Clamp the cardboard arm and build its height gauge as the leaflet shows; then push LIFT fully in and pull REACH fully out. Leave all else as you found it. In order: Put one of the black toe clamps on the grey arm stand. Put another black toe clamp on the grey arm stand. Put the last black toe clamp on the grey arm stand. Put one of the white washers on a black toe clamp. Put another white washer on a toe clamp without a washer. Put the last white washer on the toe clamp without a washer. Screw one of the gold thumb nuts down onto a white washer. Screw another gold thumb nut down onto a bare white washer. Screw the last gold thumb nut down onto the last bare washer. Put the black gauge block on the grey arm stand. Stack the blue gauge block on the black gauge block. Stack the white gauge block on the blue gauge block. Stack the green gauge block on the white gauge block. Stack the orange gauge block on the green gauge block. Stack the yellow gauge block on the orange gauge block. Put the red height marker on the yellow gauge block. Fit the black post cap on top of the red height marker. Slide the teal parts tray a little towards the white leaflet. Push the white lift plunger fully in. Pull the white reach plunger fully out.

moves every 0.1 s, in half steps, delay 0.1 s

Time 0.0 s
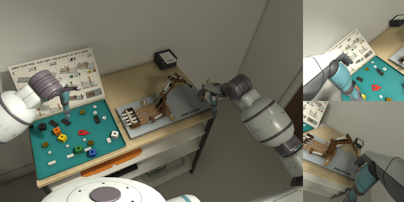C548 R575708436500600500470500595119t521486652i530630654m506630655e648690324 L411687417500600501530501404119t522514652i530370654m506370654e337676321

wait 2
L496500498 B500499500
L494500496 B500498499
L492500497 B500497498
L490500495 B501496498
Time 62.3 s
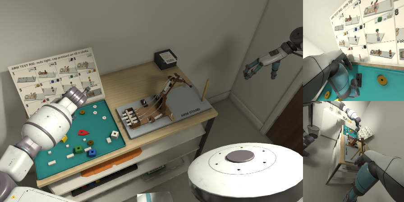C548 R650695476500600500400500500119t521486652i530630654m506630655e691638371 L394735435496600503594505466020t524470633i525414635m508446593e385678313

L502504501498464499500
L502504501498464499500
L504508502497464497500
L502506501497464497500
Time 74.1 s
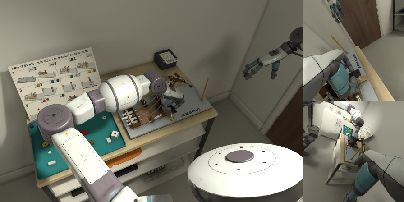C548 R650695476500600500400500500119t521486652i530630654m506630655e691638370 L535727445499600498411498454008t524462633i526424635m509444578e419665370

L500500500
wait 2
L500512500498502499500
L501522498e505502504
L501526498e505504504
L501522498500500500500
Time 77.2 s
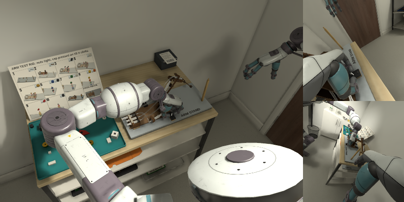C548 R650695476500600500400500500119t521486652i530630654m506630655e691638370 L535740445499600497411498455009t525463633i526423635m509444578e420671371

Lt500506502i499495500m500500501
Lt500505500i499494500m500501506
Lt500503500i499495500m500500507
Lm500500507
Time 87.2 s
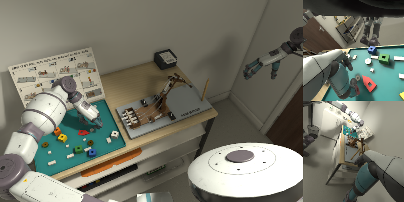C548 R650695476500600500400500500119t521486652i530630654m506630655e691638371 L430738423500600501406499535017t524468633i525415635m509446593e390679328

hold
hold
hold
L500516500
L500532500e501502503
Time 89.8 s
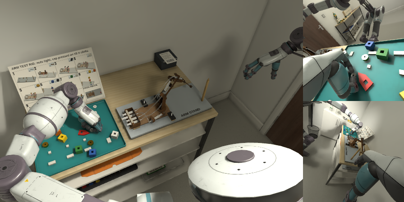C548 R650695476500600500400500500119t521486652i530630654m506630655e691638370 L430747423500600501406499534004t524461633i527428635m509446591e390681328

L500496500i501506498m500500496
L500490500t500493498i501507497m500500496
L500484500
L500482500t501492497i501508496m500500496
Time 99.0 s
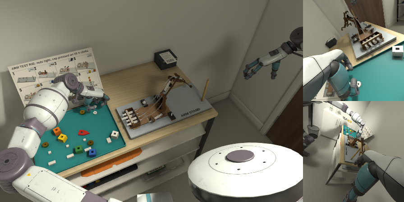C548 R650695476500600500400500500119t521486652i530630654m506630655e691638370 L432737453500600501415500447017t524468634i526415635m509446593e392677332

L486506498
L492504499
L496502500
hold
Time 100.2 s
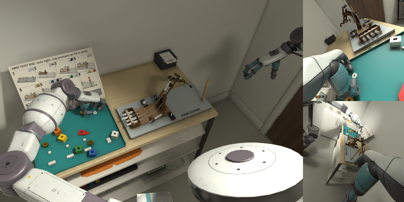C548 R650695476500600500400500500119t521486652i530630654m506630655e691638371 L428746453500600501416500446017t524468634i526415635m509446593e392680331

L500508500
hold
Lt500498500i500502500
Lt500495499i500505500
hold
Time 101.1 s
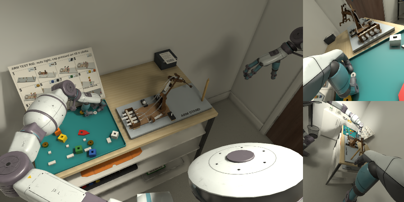C548 R650695476500600500400500500119t521486652i530630654m506630655e691638370 L428747453500600501416500446009t524463633i526422635m509446593e392681331

Lt500498500i500505500
Lt500497500i500505500
Lt500496500i501505500
Lt500499499i500501499m500500499
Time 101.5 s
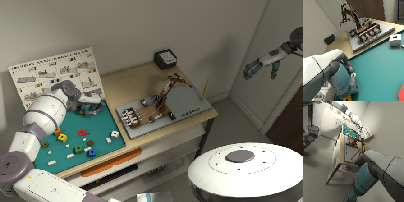C548 R650695476500600500400500500119t521486652i530630654m506630655e691638370 L428747453500600501416500446005t524461633i527427635m509446593e392681331

Lt500497498i500502498m500500497
Lm500501496
Lt501496499i501504499m500500496
Lm500500497
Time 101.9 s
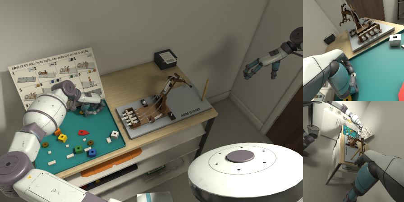C548 R650695476500600500400500500119t521486652i530630654m506630655e691638371 L428747453500600501416500446004t524461633i527428635m509446590e392681331

L500494500t501495499m500500497
L500490500m500500497
L500484500t501494498i501505498m500500497e499488502
L500482500
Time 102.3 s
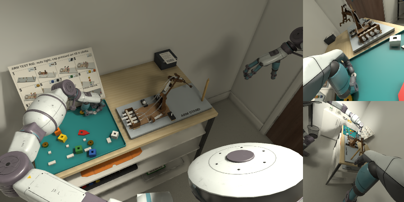C548 R650695476500600500400500500119t521486652i530630654m506630655e691638371 L428746453500600501416500446003t524461633i527428636m509446586e392680331

L499476502t501493498i501507497m500499497
L499476502
L500476500t501491497i501508496m500499497
L500480500
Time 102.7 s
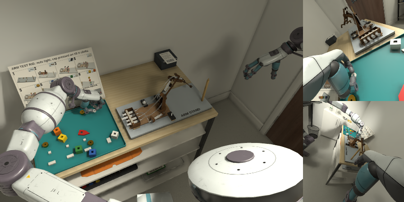C548 R650695476500600500400500500119t521486652i530630654m506630655e691638370 L428741453500600501416500446003t524460634i527428636m509445583e391678331

L500488500t501490495i501509495m500500497
hold
hold
L525496508501498498500
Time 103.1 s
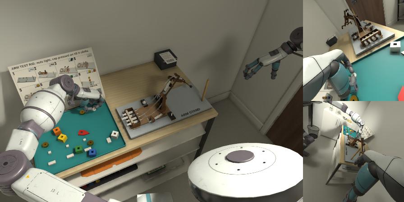C548 R650695476500600500400500500119t521486652i530630654m506630655e691638370 L428738453500600501416500446004t524460634i527428636m509445580e391678331

L554492516499496497500t501491496i501508496m500500499
L578486521498494499500t501494497i501506497e512488524
L593484526498492499500i501505498e516484535
L600480526498490499500e518486535
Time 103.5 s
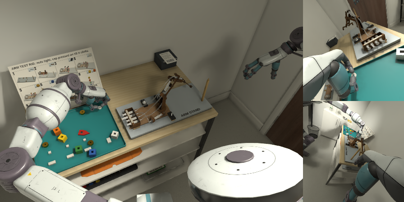C548 R650695476500600500400500500119t521486652i530630654m506630655e691638370 L438737455501600500417501444004t524460634i527428636m509445579e393677334

L598482525499490497500e520488541
L597478527501492498500i501506497e522488541
L598482525501492498500e526488543
L597478527501490498500t501493497i501507496e527484544
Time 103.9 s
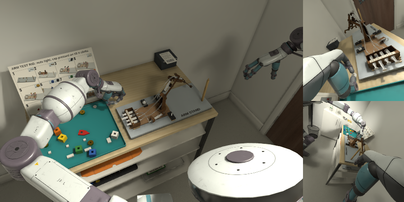C548 R650695475500600500400500500119t521486652i530630654m506630655e691639371 L460733461502600499421501438003t524460634i527428636m509445579e397674343

L598480525499490497500e529484545
L598486525499492497500t501492497i502508496e535486551
L597482527501492498500i501507496e539482553
L595484526501492498500t501495498i501505498e538484548
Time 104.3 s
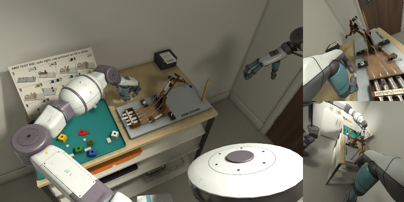C548 R650695476500600500400500500119t521486652i530630654m506630655e691638370 L482728467503600498426501433003t524460634i527428636m509445579e405670354

L590488524501492498500t501494497i501506497e539486546
L580490520501492498500t501495498i501505498e537486541
L570496518501494498500t501494498i501506497e536490539
L559500515501496498500e529494529
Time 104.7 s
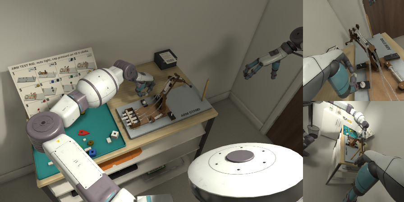C548 R650695476500600500400500500119t521486652i530630654m506630655e691638371 L501725472504600498430501428003t524460634i527428636m509445579e413667364

L549502514501496498500e526496526
L537504511501496498500t501494497e520496519
L529506508
L519506506501498498500
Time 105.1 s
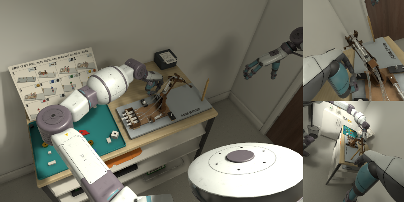C548 R650695476500600500400500500119t521486652i530630654m506630655e691638371 L513726475506600498432502426003t524460634i527428636m509445579e419665370

L514506503t501495498
L508502501500498500500i501505497
L504500502m500500501
L502500501
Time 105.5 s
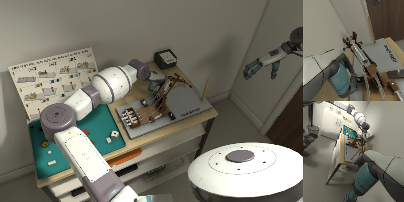C548 R650695476500600500400500500119t521486652i530630654m506630655e691638371 L516727476506600498434502425003t524460634i527428636m509445579e421666372

hold
hold
hold
L500510500501500498500
L501522498
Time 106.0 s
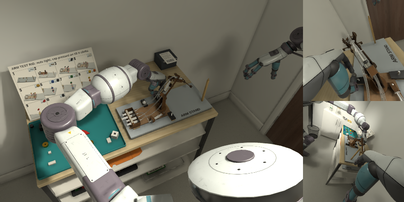C548 R650695476500600500400500500119t521486652i530630654m506630655e691638371 L516727476506600498434502425003t524460634i527428636m509445580e421666372

L498526499501500498500
L498522499
L500516500
L502512501
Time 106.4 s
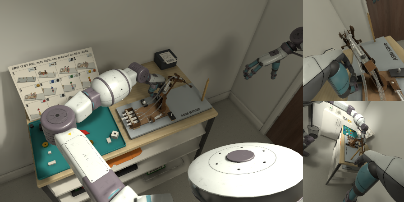C548 R650695476500600500400500500119t521486652i530630654m506630655e691638371 L516732476507600498434504425003t524460634i527428636m509445580e421669372

L500508500
L500506500
L500504500
hold
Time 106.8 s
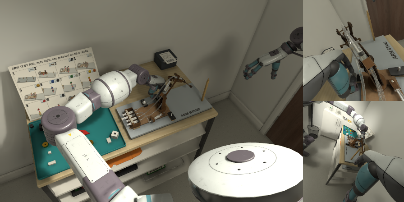C548 R650695476500600500400500500119t521486652i530630654m506630655e691638370 L516734476507600498434504425004t525460634i527428636m509445580e421670372

hold
L500512500
L500522500e500502500
L500522500
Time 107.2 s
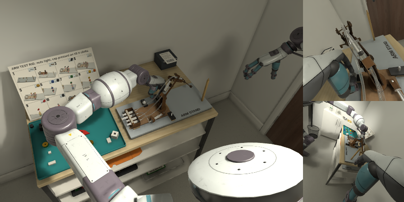C548 R650695475500600500400500500119t521486652i530630654m506630655e691638371 L516735476507600498434504425004t525460634i527428636m509445580e421670372

L500514500t500496498i501504498
Lt500499499i500501499
Lt500501500i500499500
L500500500
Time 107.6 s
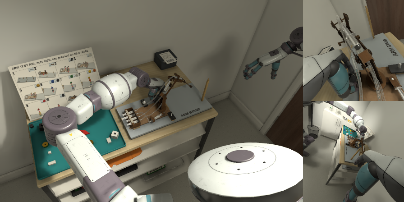C548 R650695476500600500400500500119t521486652i530630654m506630655e691638371 L516738476507600498434504425004t525461634i527428636m509445580e421671372

Lt500501500i500498500
Lt500503500i499494500m500501505
Lt500506500i499492500m500500507
Lt500507500i499492500m500500507
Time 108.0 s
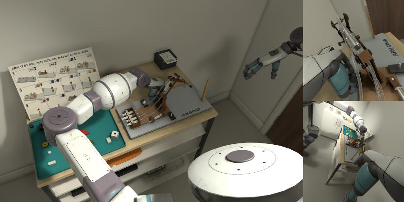C548 R650695476500600500400500500119t521486652i530630654m506630655e691638370 L516738476507600498434504425006t525462634i527426636m509445581e421671372

Lt500504500m500500507
Lt500500499m500501506
Lt500499500
Lm500500503
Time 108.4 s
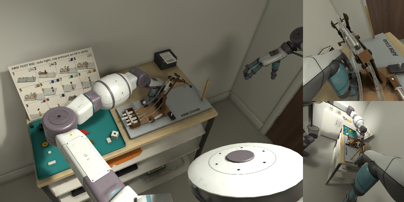C548 R650695476500600500400500500119t521486652i530630654m506630655e691638370 L516738476507600498434504425015t524467633i526418636m509446590e421671372

hold
hold
L500486500
L500472500
L500464500
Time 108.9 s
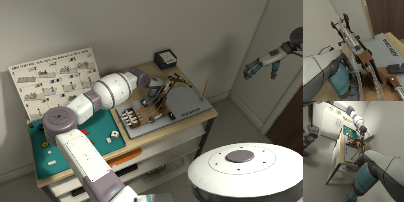C548 R650695476500600500400500500119t521486652i530630654m506630655e691638370 L516737476507600498434504425014t524467634i526418636m509446593e421671372

L496464500500502500500t500501500i500498500
L475470498500506500500t500502500
L450480495499508502500e477496477
L424490490499512502500e466504467
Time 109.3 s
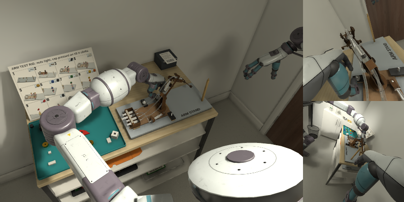C548 R650695476500600500400500500119t521486652i530630654m506630655e691638370 L514730476507600498432504427016t524467633i526416636m509446593e420669371

L407496485501516503500e460512460
L400502485501518503500e462518461
L399504487499518502500e465518460
L399508487499518502500e470518464
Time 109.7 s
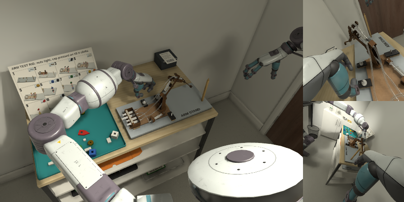C548 R650695476500600500400500500119t521486652i530630654m506630655e691638371 L495728473505600499424503435017t524468633i526416636m509446593e412671363

L399508487499518502500e474516468
L398510486499516502500e477514471
L398510486501516503500e477514471
L398512486501518503500e482514475
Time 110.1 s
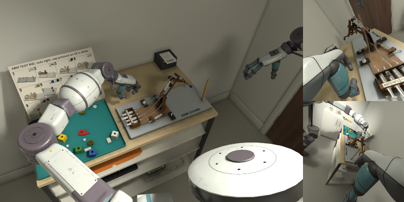C548 R650695476500600500400500500119t521486652i530630654m506630655e691638370 L473730470504600499416503445017t524468633i526416636m509446593e405674355

L399512487501518503500e487510484
L405512489501516503500e490508483
L408518486498516504500e494510489
L418514490498514504500e497506492
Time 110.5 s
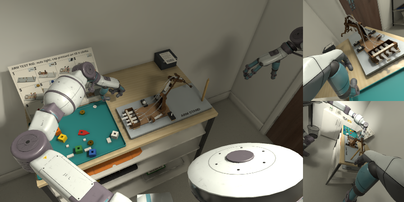C548 R650695475500600500400500500119t521486652i530630654m506630655e691638370 L451733467502600501410502457017t524468633i526416636m509446593e402677350

L430512491499512502500e498506495
L443512492499510502500
L453512494501508503500
L463510496501506503500
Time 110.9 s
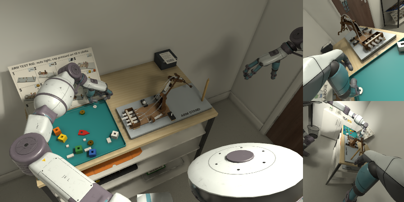C548 R650695476500600500400500500119t521486652i530630654m506630655e691638370 L435736465501600501406502465017t524468633i526416636m509446593e401679348

L469508496499506502500
L479506498
L487506499499502502500
L492504499
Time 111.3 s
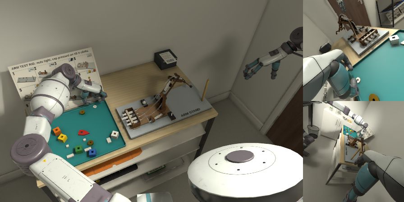C548 R650695476500600500400500500119t521486652i530630654m506630655e691638370 L428738464501600501405501469017t524468633i526416636m509446593e401680349

hold
hold
hold
hold
L500516500
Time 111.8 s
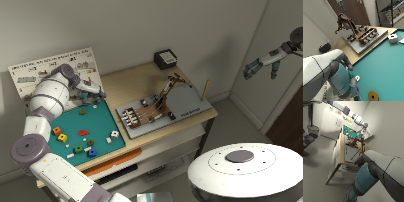C548 R650695476500600500400500500119t521486652i530630654m506630655e691638370 L427738464500600501405500470017t524468633i526416636m509446593e401680349

L500532500
L498536499e501508503
L499528502e502504501
L500520500e501506503
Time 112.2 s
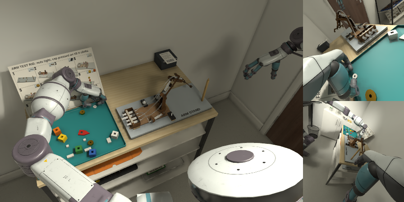C548 R650695476500600500400500500119t521486652i530630654m506630655e691638370 L426744464500600501405500470017t524468633i526416636m509446593e401682349

L501516498
L500510500
hold
hold
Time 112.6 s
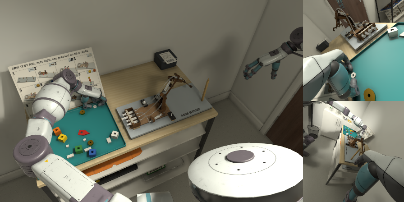C548 R650695475500600500400500500119t521486652i530630654m506630655e691638370 L427747464500600501405500470017t524468633i526416635m509446593e402683349

Lt500498500i500502500
Lt500495500i500505500
hold
Lt500496500i501505500
Li501505500
Li501505500
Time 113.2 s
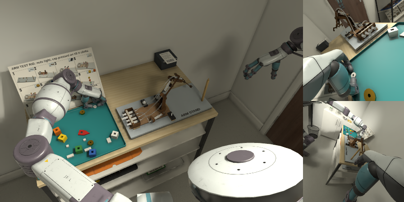C548 R650695476500600500400500500119t521486652i530630654m506630655e691638370 L427747464500600501405500470010t524464634i526421635m509446593e402683349

Lt499498500i500505500
Lt500497499i500505500
Lt500496499i500505500
Lt500496500i500502500
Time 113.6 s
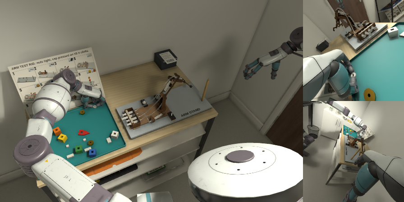C548 R650695476500600500400500500119t521486652i530630654m506630655e691638370 L427747464500600501405500470005t524461633i527427635m509446593e402683349

Lt500498499i500502498m500500499
Li501503498m500500497
Lt501497498i501505498m500501496
Lt501496498m500500496
Lt501495498i501506498m500500496
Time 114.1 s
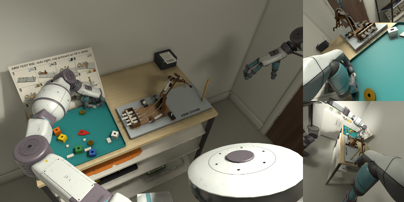C548 R650695476500600500400500500119t521486652i530630654m506630655e691638370 L427747464500600501405500470004t524461633i527427635m509446590e402683349

L500496500
L500490500t500494498i501506497m500500496
L500484500
L500482500t500492497i501507496m500500496
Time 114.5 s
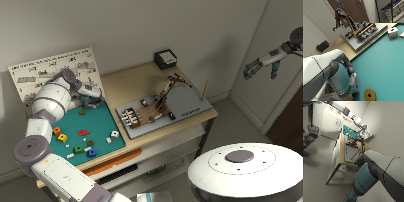C548 R650695476500600500400500500119t521486652i530630654m506630655e691638371 L427746464500600501405500470003t525461633i527428636m509446586e401683349

L500478500
L500474500t501491497i502509496m500499497
L500474500
L500478500m500499497
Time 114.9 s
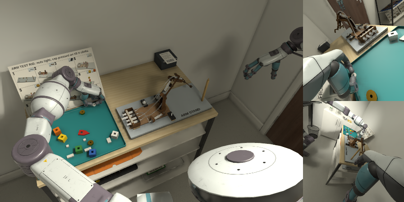C548 R650695476500600500400500500119t521486652i530630654m506630655e691638370 L427741464500600501405500470003t525461633i527428636m509445582e401682349

L500488500
hold
hold
L524496488e492490488
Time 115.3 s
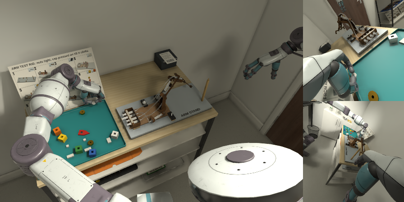C548 R650695476500600500400500500119t521486652i530630654m506630655e691638370 L427738464500600501405500470004t525460634i527428636m509444579e401681349

L549488475500496500500
L573478465500494500500
L586476460500494500500
L593478458500494500500e481486466
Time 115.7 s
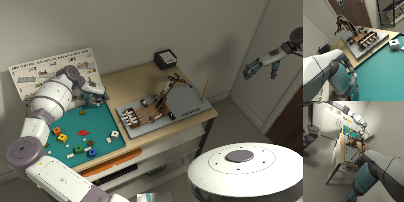C548 R650695476500600500400500500119t521486652i530630654m506630655e691638371 L436736459499600501405500467004t525461634i527428636m509444579e398679344

L594480461501492498500e484484470
L596480462501492498500e489486478
L598478462500494500500e494488489
L597480464500494500500e499488497
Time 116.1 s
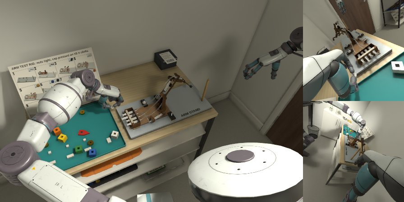C548 R650695476500600500400500500119t521486652i530630654m506630655e691638371 L457731450499600501407499462004t525461634i527428636m509444579e395675338

L596482466501492498500e500490500
L599480470501492498500e506488511
L599488470498494499500e508490516
L601484477500494500500e513486525
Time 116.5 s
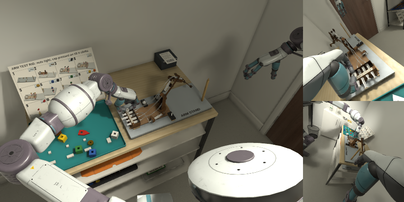C548 R650695475500600500400500500119t521486652i530630654m506630655e691638371 L478727443498600501410499457004t525461634i527428636m509444579e395673339

L602488477500494500500e517486531
L603490482500494500500e524484540
L602490488501492498500e530484547
L600496494501492498500e538486555
